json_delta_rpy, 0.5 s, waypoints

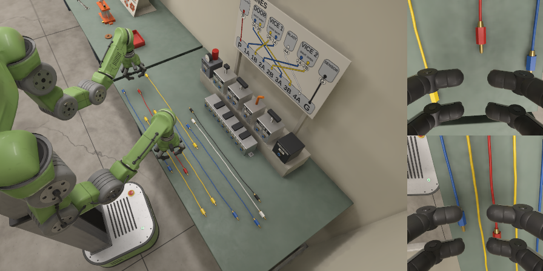R 434 -50 84, 0 0 -100, 100 0 0, 21, tips 18 -19 130, 18 18 130, -18 18 130, -18 -19 130. L 434 492 85, 0 0 -100, -100 0 0, 21, tips 18 18 131, 18 -18 130, -18 -18 130, -18 18 131. Base. Camera 330 -574 1049, 25 48 -84, 90 -43 2

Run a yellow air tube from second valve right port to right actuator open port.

{"right": {"position": {"x": 1.0, "y": 0.6, "z": -0.5}, "rotation": {"roll": 0.0, "pitch": 0.1, "yaw": 0.0}, "grip": 0.16, "thumb": {"thumb_x": 0.0, "thumb_y": -0.6, "thumb_z": -0.6}, "index": {"index_x": 0.0, "index_y": -0.3, "index_z": 0.2}, "middle": {"middle_x": 0.0, "middle_y": -0.3, "middle_z": 0.2}, "ring": {"ring_x": 0.0, "ring_y": 0.3, "ring_z": 0.2}}, "left": {"position": {"x": 0.9, "y": 0.7, "z": -1.0}, "rotation": {"roll": 0.0, "pitch": 0.1, "yaw": 0.0}, "thumb": {"thumb_x": 0.0, "thumb_y": -0.1, "thumb_z": -0.6}, "index": {"index_x": 0.0, "index_y": -0.4, "index_z": 0.2}, "middle": {"middle_x": 0.0, "middle_y": -0.4, "middle_z": 0.2}, "ring": {"ring_x": 0.0, "ring_y": 0.3, "ring_z": 0.1}}, "base": {"forward": 106.6, "left": 3.9, "turn_left": 4.6}}
